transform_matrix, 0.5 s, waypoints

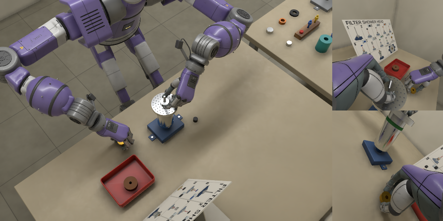R 453 -290 20, 0 0 -100, 71 70 0, 24, tips 15 27 124, 21 67 125, 4 65 125, -12 61 122. L 495 -117 180, -34 -55 -76, -87 50 2, 14, tips 15 -26 125, 15 -66 125, 7 -44 66, -10 -41 59. Base. Camera 1044 -469 1142, -45 29 -84, 57 82 -2
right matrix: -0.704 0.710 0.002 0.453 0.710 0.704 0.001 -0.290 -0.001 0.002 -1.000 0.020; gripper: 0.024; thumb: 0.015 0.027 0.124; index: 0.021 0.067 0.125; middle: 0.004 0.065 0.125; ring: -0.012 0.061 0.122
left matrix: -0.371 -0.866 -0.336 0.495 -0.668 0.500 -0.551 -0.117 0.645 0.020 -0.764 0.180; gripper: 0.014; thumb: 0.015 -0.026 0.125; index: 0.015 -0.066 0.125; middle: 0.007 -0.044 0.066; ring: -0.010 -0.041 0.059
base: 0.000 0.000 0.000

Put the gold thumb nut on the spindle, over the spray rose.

right matrix: -0.571 0.821 -0.002 0.463 0.821 0.571 -0.003 -0.251 -0.001 -0.003 -1.000 0.113; gripper: 0.010; thumb: 0.015 0.031 0.123; index: 0.021 0.065 0.125; middle: 0.004 0.064 0.125; ring: -0.012 0.061 0.121
left matrix: -0.381 -0.865 -0.327 0.495 -0.663 0.502 -0.555 -0.117 0.644 0.005 -0.765 0.179; gripper: 0.021; thumb: 0.015 -0.021 0.125; index: 0.015 -0.071 0.125; middle: 0.007 -0.044 0.067; ring: -0.010 -0.041 0.060
base: 0.001 0.000 0.000
